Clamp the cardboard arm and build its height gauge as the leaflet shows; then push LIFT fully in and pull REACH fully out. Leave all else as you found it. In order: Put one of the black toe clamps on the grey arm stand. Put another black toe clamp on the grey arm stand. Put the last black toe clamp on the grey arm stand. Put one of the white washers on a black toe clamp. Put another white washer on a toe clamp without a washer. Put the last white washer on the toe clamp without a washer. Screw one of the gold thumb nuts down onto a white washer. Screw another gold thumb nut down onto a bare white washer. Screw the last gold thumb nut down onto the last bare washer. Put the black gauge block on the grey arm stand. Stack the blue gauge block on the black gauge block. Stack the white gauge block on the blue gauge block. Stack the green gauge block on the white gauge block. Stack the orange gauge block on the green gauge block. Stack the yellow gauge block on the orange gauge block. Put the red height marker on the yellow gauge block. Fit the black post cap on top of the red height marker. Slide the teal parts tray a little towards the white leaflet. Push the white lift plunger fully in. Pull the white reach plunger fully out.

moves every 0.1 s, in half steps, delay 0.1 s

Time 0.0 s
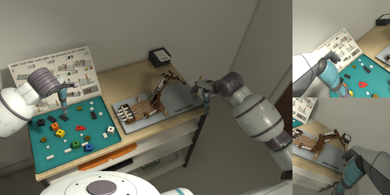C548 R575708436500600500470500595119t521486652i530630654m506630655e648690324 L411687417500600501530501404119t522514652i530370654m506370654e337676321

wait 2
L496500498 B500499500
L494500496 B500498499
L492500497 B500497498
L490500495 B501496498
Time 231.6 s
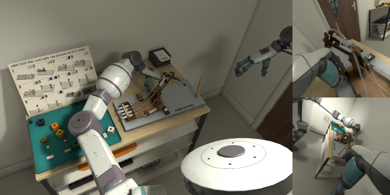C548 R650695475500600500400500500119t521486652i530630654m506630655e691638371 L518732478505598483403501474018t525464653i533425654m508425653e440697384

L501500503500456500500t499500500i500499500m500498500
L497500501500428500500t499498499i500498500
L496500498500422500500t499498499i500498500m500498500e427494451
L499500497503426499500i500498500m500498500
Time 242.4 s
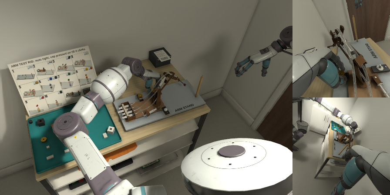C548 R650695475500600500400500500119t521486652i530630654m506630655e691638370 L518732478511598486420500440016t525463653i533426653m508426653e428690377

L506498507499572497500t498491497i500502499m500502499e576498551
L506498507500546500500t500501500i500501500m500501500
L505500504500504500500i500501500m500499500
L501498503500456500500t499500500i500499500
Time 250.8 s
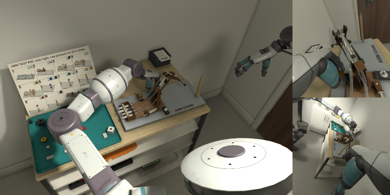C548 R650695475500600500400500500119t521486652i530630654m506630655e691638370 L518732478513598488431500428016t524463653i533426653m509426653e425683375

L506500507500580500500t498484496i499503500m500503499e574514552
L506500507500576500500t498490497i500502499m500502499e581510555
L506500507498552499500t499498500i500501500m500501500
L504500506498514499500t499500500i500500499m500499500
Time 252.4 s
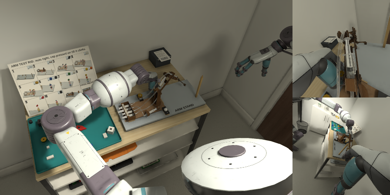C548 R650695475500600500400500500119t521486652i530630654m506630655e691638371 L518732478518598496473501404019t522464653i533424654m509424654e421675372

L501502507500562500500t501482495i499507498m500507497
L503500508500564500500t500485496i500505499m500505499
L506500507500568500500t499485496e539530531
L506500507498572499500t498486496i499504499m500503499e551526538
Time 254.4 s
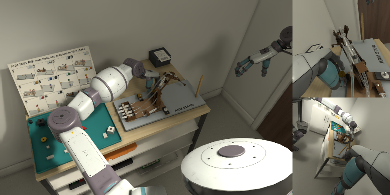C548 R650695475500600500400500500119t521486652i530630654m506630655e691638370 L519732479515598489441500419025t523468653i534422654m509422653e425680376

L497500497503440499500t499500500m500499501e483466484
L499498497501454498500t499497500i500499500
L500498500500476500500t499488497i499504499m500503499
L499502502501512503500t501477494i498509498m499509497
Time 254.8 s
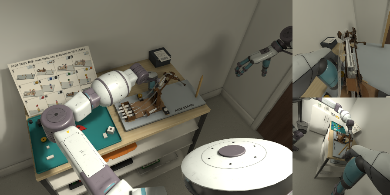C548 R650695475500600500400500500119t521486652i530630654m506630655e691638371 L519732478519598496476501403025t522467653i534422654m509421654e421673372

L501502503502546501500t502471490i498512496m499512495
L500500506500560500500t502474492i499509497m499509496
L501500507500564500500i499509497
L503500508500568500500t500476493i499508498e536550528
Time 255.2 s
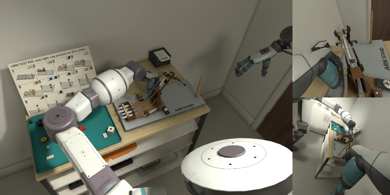C548 R650695475500600500400500500119t521486652i530630654m506630655e691638370 L518732478515598491446501416017t524463652i533426653m508426652e422676373

L505500509498572499500t498478493i499507498m500507498
L505500509499578497500t497480494i499506498m500505499
L506500507501582498500t497484495i499505498m500504499
L506500507500564500500t499493498i499502499m500501499
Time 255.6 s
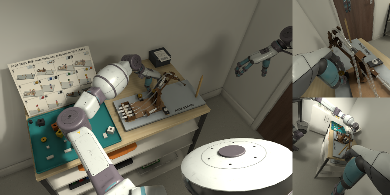C548 R650695475500600500400500500119t521486652i530630654m506630655e691638370 L518732478508598484410501457016t525463653i534426653m508426653e432686380

L506500507498536499500t501500500i500501500m500500499
L504498506498488499500t499500500i500499500m500499500
L499500502499444502500t498499500m500498500e443488466
L496500498500424500500t498498499i500498500m500498500
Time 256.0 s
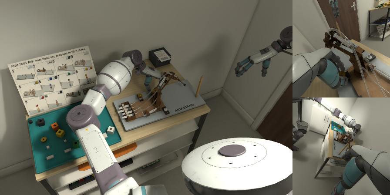C548 R650695476500600500400500500119t521486652i530630654m506630655e691638370 L519732479507598483406500465022t527468653i534425653m508426652e439688385

L497498497501424498500m500498500e431474452
L499500497503428499500i500499500
L499500497503432499500t501497499m500499500
L500500496503436499500
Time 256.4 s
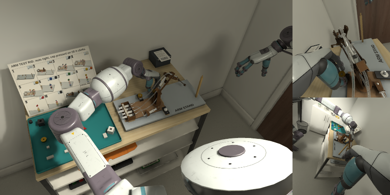C548 R650695475500600500400500500119t521486652i530630654m506630655e691638370 L519732479515598489439500421023t525467653i534424653m508424652e425682376

L499500497503438499500t497499500i500497501m501496502e482466486
L499498497502450501500
L500498500500470500500t498491499i499501500m501500501
L501502503500506500500t501480495i499508498m500507498
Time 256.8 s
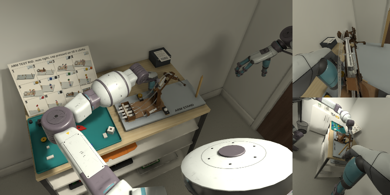C548 R650695475500600500400500500119t521486652i530630654m506630655e691638371 L519732478519598496475501403026t522467653i534421654m509421654e421676372

L501502503500542500500t503470491i498513496m499512495
L500502504500558500500t503473491
L501500507500562500500t501477493i499508498m499509497
L503500508500566500500t499479494i499507498m500507498e532526526
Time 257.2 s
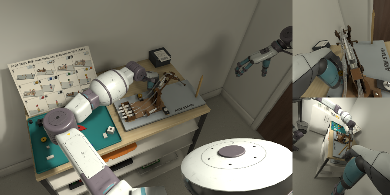C548 R650695475500600500400500500119t521486652i530630654m506630655e691638370 L518732478516598491448501414016t524462652i533426653m508425652e422679373

L505500509500570500500t498480494
L505500509500574500500t497482495i499505499m501504499
L505500509498580499500t496485495i499503499m500503499e579522554
L506500507499572497500t498492498i500502499m500501499e578510552
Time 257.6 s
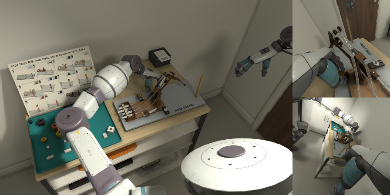C548 R650695475500600500400500500119t521486652i530630654m506630655e691638370 L519732478509598485412500452017t524463653i533426654m509426653e430685380

L506500507501548498500t500499500i500501500m499500500
L504500506500504500500t501500500i500500499
L498500504499454502500t499500500i500499500m500499500
L496500500500428500500m500498500e427482452
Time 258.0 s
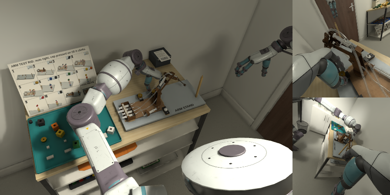C548 R650695476500600500400500500119t521486652i530630654m506630655e691638371 L519732479506598483405500469021t526468654i533426653m508426653e440686386

L497500497501424498500t499499499i500499500
L500500496501426498500t500499499i500499500m500498500
L500500496503430499500e454464466
L499498497503434499500t500498499
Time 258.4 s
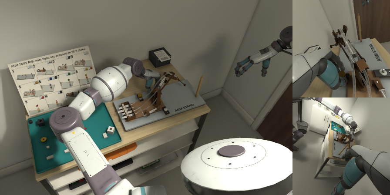C548 R650695475500600500400500500119t521486652i530630654m506630655e691638371 L519732479514598488436500423023t524468653i534424653m508423653e426681377

L497498497503436499500
L499498497503446499500t497500500i500499501m501500502e487472488
L499500497500464500500t498493499m501500500
L502500501500494500500t500483497i499505499m500504499
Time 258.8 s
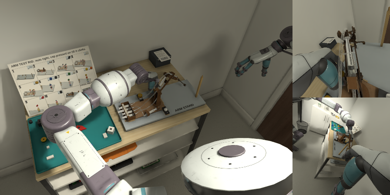C548 R650695475500600500400500500119t521486652i530630654m506630655e691638371 L518732478519598496474501403024t523468653i534423654m509423654e421674372

L503502503500532500500t502473492i498511496m499509495
L502502505500556500500t502476493i498509497m499508497
L501502507500562500500t502476493i499508497m500509497
L503500508500566500500t500478494i499507498m500507498
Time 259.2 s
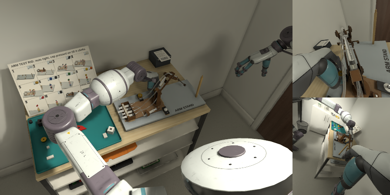C548 R650695475500600500400500500119t521486652i530630654m506630655e691638371 L519732478517598491451501413017t524463652i533426653m508426652e422676373

L503500508500570500500t499480494m500506498e542554530
L506500507501574498500t497482495i499506499m500504499
L506500507499580497500t497485495i499504499m501503499
L508500508498576499500t498491497i500503499m500502499
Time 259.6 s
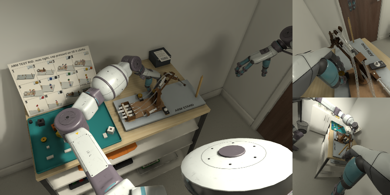C548 R650695475500600500400500500119t521486652i530630654m506630655e691638370 L518732478510598485414501449017t525463653i533426654m508426653e430686379

L508500508500552500500t500498499i500501499m500501499
L505500504500528500500t500499500i500500499m499500500
L503500503t499499500i500499500m500498500
L503500503500504500500t499499500i500499500
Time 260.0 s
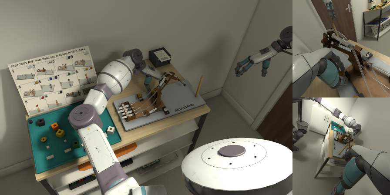C548 R650695475500600500400500500119t521486652i530630654m506630655e691638371 L519732479504598483402501480020t526466653i533425653m508427652e442688386

Lt499499499i500498500m500497500
Li500498500
L502500501500488500500t498499499e484490491
L499500502500454500500
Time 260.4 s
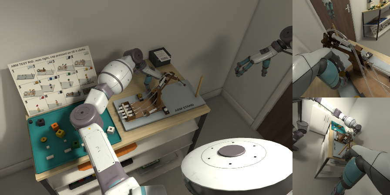C548 R650695476500600500400500500119t521486652i530630654m506630655e691638370 L519732479504598483402500479024t526468653i533423653m508424652e443688387

L496498500500428500500
L495498496501422498500t499496499e424482449
L498498495501426498500t500496500
L500500496501430498500t501496500
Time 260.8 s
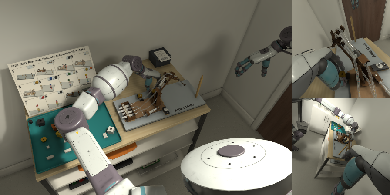C548 R650695475500600500400500500119t521486652i530630654m506630655e691638371 L518732479512598486425499434024t523468653i533423653m508423652e430685379

L501500498503434499500t501496500
L499500497503436499500t502496500e474466479
L499498497503442499500t498499500i500499501m501499502
L501500498502460501500t499497500i500497501m501497502
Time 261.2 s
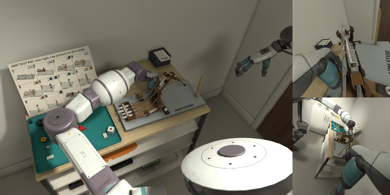C548 R650695476500600500400500500119t521486652i530630654m506630655e691638370 L519732479518598494465500406023t523467653i533423653m508423652e422678373

L502502501502488501500t500488498i499502500m501501500
L503500503502524501500t502479494i499507498m500507497
L500502504500550500500t503474492i499510497m499510496
L501500507500562500500t502480494i499505498m499506498e517518516
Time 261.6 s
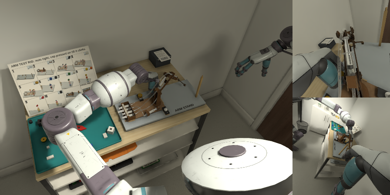C548 R650695475500600500400500500119t521486652i530630654m506630655e691638371 L519732478518598494464501407019t522464653i533426653m509424653e421677372

L503500508500564500500t500481495i500504499m500506498
L503500508500568500500
L505498509500572500500t498482495
L505500509498578499500t497483495i499503499m500504499e571522549
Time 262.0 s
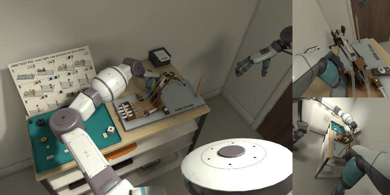C548 R650695475500600500400500500119t521486652i530630654m506630655e691638370 L519732478512598487424501435017t525464653i533427653m509425653e426683376

L507500509498578499500t497487496i499502499m500503499e585512557
L508498508500558500500t499496499i500501500m500501500e569506543
L506498507500528500500t499500500i501500500m500500499e538500524
L502500505500480500500t499500500i500499500m500499500e481496488
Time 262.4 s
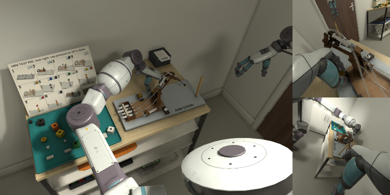C548 R650695476500600500400500500119t521486652i530630654m506630655e691638370 L519732479505598483403501476019t526466653i533426653m509425653e440687385

L497500501500438500500m500498500
L494498498500424500500t499498499i500498500m500497500
L497500497501426498500i500498500e438472457
L501500498501430498500m500498500
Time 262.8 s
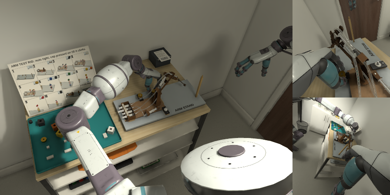C548 R650695475500600500400500500119t521486652i530630654m506630655e691638371 L519732479511598486422500437024t523468654i534425653m509423653e431685380

L500498496503432499500
L500500496503434499500t501498499
L499500497503440499500t498498500i500497502m500498502e484466487
L498500499500456500500i500496501m500497502
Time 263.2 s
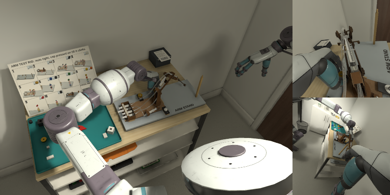C548 R650695475500600500400500500119t521486652i530630654m506630655e691638370 L519732479518598493462501407024t524467653i533423653m509422653e422677373

L498500499500476500500t498491499i499500500m500501500
L501502503502512501500t500481495i499507497m500506497
L501502503502546501500t502472491i499512496m499511495
L500500504500560500500t503472491i499510497m499510496
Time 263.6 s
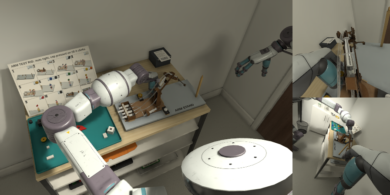C548 R650695475500600500400500500119t521486652i530630654m506630655e691638371 L519732478518598495467501406020t522464653i533425653m509423653e421675372

L501500509500564500500
L504498510500568500500t500476492m500509497e538548529
L505498509500572500500t498477492m500507498e552552537
L505500509498578499500t497478493i499505499m500505499e569538548
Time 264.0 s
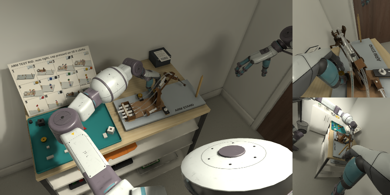C548 R650695475500600500400500500119t521486652i530630654m506630655e691638370 L519732478513598487427501432016t526463653i533426652m508425652e425682376

L506500507498582499500t497482495i499504499m500504499e583518556
L508498508498564499500t498493498i500502499m500502499
L506500507500536500500t500501500i500500499m500500499
L503500503500490500500
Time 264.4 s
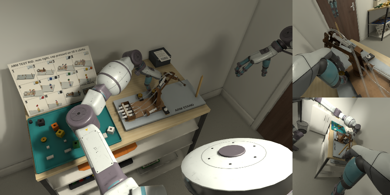C548 R650695476500600500400500500119t521486652i530630654m506630655e691638370 L519732479505598483403501475018t527464653i533426653m508426652e439688385

L499498502500444500500t499500499i500499500m500498500
L496498500500424500500i500498500e427484452
L496500498501424498500m500498500
L499500497501428498500t500497500m500499500
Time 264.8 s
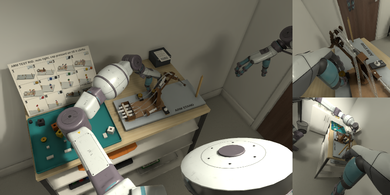C548 R650695475500600500400500500119t521486652i530630654m506630655e691638371 L519732479511598485420500439023t525467653i533424652m508424652e432686380

L502500496501432498500e457464467
L500498496503436499500t500497500i500501500
L499498497503438499500t496498500i501494503m501496503
L499500497502452501500t496499500i501497503m501499503
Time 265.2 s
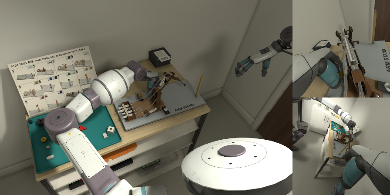C548 R650695476500600500400500500119t521486652i530630654m506630655e691638370 L519732479518598493460501408022t525466653i533424652m508423652e422679373

L500500500502470501500t497500500i500500502
L501502503500504500500t500493498i500501499m500501499
L501502503500540500500t501485497i499504498m499503498e505506504
L501502503500560500500t502480495i499505498m499506497
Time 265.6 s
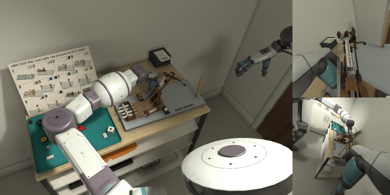C548 R650695475500600500400500500119t521486652i530630654m506630655e691638370 L519732479518598495469501405023t522466653i533422654m509422654e421678372

L502500505500564500500t502477493i499507498m499507497
L503500508500566500500t500478493i499506498m500508497
L505498509500568500500t498478493i499506498m500509497
L505498509498574499500t497480494i499505499m500508498e559524542
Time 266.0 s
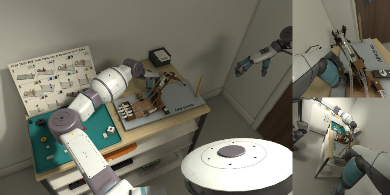C548 R650695475500600500400500500119t521486652i530630654m506630655e691638370 L519732478513598488429501430017t525462653i533426653m508424653e425683375

L506498507498582499500t497481494i500504499m500507498e580516557
L508498508498572499500t498490497i500502499m500503498e579508550
L506498507498546499500t500500499i500500499m500500499
L507498505500524500500t499500500i500499500m500499500
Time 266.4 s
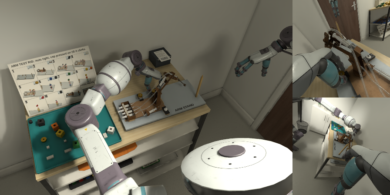C548 R650695476500600500400500500119t521486652i530630654m506630655e691638370 L519732479505598483403501474018t526463653i533426653m509425653e439687385

Lt499500500m500498500
Li500498500
Lt498498499i500499500m500498500
hold
L499500502500482500500t498497499
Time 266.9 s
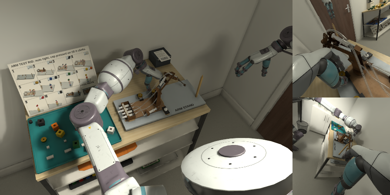C548 R650695475500600500400500500119t521486652i530630654m506630655e691638370 L519732479504598483402500481023t527467654i533424653m509423653e443687387

L497500501500446500500t498497499
L496498498501424498500t498496499e421488450
L497498497502422496500t498495499
L500498496502428496500e438466455
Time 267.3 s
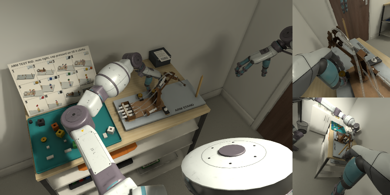C548 R650695476500600500400500500119t521486652i530630654m506630655e691638371 L519732479509598484414499449024t524467653i533424653m509422653e433685381

L500500496501432498500t501495499
L502500496502434501500t502495499
L502500496502436501500t503495500i499500500
L502498496503448499500t499500500i500495501m500501501
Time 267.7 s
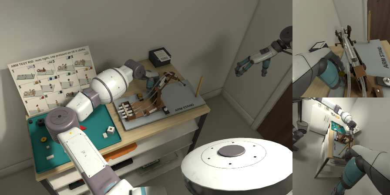C548 R650695476500600500400500500119t521486652i530630654m506630655e691638371 L518732479516598491452500412023t522466653i533424653m509422653e423678374

L500500500503464499500t499495499i500498501m500500501
L501500503500494500500t500484495i500504499m500505498
L503500503499532502500t503473492i499512497m500510496e505502504
L502500505499554502500t503471490i499512496m500510495
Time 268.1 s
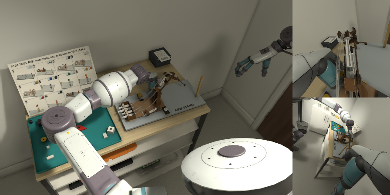C548 R650695475500600500400500500119t521486652i530630654m506630655e691638370 L519732478519598496475501403022t521465653i533422654m509423653e421676372

L501498507500562500500t503473491m499510496
L504498506501566498500t501475492i499507498m499509497
L506498507501570498500t500477492m500508497e545556534
L506500507500576500500t499478493i499505499m500506498
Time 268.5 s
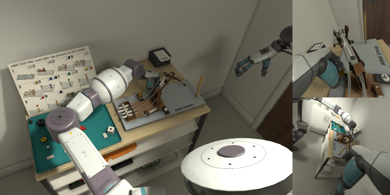C548 R650695475500600500400500500119t521486652i530630654m506630655e691638370 L519732478515598489436501423016t524462652i533426653m508425652e424680375

L508500508500582500500t498481494i499504499m500505498
L508498506498576499500t499488497i499503499m500503499
L508500506498552499500t499498500i500501500m500501500
L507500505498514499500t500501500i500500499m500499500
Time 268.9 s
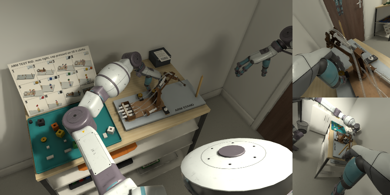C548 R650695475500600500400500500119t521486652i530630654m506630655e691638370 L519732479506598483405501469017t524463653i533425653m508425653e438689384

L501498503500464500500i500499500e463490478
L497500501500432500500t498498499m500498500
L497500497501424498500t499498499i500498500m500498500
L498500495501426498500t500498499e438476457
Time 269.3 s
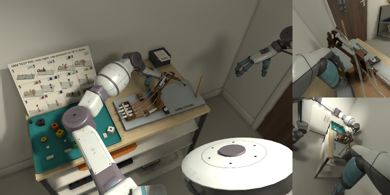C548 R650695476500600500400500500119t521486652i530630654m506630655e691638371 L519732479509598484412500452022t524467653i533424653m508424653e434687382

L500500496501430498500t501497499
L501500498503434499500
L499500497503436499500e475466481
L499498497501442498500t498500501i500497502m501499502
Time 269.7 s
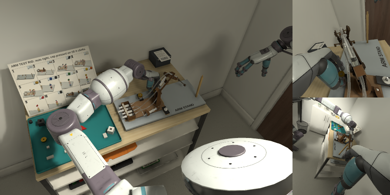C548 R650695475500600500400500500119t521486652i530630654m506630655e691638370 L519732479516598491449500414023t523466653i533423653m508423653e423681374

L499498497500460500500t499499500i500495501m501497501
L500500500501488503500t500491498i500500501m500502499
L501502503501524503500t502479495i499508498m499509497
L503502503500552500500t503470490i499514496m499514495
